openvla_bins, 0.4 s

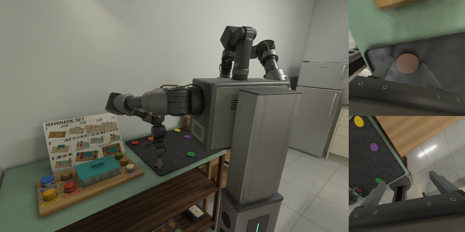R 371 -170 1319, -3 95 30, 95 -7 31, 110. L -97 288 1068, -3 96 29, -25 -29 92, 71. Base. Camera 1402, 3 -95 -30

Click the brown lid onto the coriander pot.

128 128 128 128 128 128 255 128 132 129 128 128 127 164 128 128 128
